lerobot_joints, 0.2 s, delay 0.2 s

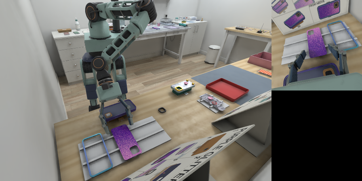R joints -41 83 -56 112 149 60 70, 643 -9 36, 69 12 -71, 17 -98 0, 95. Torso joints 431. Camera 1052 -67 498, -79 25 -57, 30 95 1
{"j1.pos": -41.2, "j2.pos": 82.5, "j3.pos": -56.1, "j4.pos": 111.8, "j5.pos": 149.1, "j6.pos": 60.2, "j7.pos": 70.2, "grip.pos": 69, "t1.pos": 431.4}

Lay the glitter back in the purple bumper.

{"j1.pos": -41.1, "j2.pos": 82.9, "j3.pos": -55.6, "j4.pos": 111.7, "j5.pos": 149.9, "j6.pos": 60.1, "j7.pos": 69.8, "grip.pos": 69, "t1.pos": 431.4}
